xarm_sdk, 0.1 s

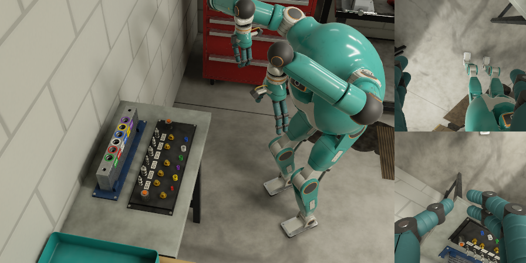R 369 -116 241, 0 0 -100, -4 100 0, 16, tips 0 -17 146, 12 16 146, -12 16 146. L 468 257 335, 0 0 -100, 0 -100 0, 126, tips 0 75 145, 12 -74 147, -12 -74 147. Base. Camera 1060 1032 1305, -27 -61 -74, -91 41 -1
right.set_servo_cartesian([369.3, -116.0, 240.5, -179.7, -0.2, -177.7])
right.set_gripper_position(109)
right.move_thumb(0.0, -17.1, 145.7)
right.move_index(11.5, 16.1, 146.4)
right.move_middle(-11.5, 16.1, 146.4)
left.set_servo_cartesian([468.4, 257.4, 334.8, 179.9, -0.1, 0.0])
left.set_gripper_position(850)
left.move_thumb(0.0, 75.1, 145.4)
left.move_index(11.5, -74.1, 146.5)
left.move_middle(-11.5, -74.1, 146.5)
base.move(0.0, 0.0, 0.0)

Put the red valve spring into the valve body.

right.set_servo_cartesian([369.7, -116.5, 240.4, -179.7, -0.2, -177.7])
right.set_gripper_position(111)
right.move_thumb(0.0, -17.8, 145.4)
right.move_index(11.5, 16.4, 146.5)
right.move_middle(-11.5, 16.4, 146.5)
left.set_servo_cartesian([468.8, 256.9, 334.7, 179.9, -0.1, 0.0])
base.move(21.7, 34.2, -2.1)
